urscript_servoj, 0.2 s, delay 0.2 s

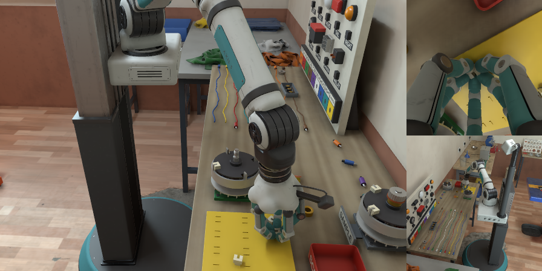R joints 62 55 77 9 45 111, 393 -565 22, 12 0 -99, -99 -1 -12, 10, tips 0 -15 146, 14 -4 146, 6 10 146, -6 10 145, -14 -4 146. Torso joints 729. Base. Camera 235 -1089 565, 1 86 -51, 100 -1 0
servoj([1.0793, 0.9673, 1.3369, 0.1545, 0.7847, 1.9438])
rq_move(239)
set_thumb([0.000, -0.015, 0.146])
set_index([0.014, -0.004, 0.146])
set_middle([0.006, 0.010, 0.146])
set_ring([-0.006, 0.010, 0.145])
set_little([-0.014, -0.004, 0.146])
set_torso([0.729])
set_base([0.000, 0.000, 0.0000])

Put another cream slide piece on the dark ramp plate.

servoj([1.0767, 0.9214, 1.3498, 0.1390, 0.8271, 1.8496])
rq_move(255)
set_thumb([0.000, -0.002, 0.139])
set_index([-0.003, 0.001, 0.135])
set_middle([-0.002, -0.004, 0.136])
set_ring([0.002, -0.003, 0.136])
set_little([0.003, 0.000, 0.136])
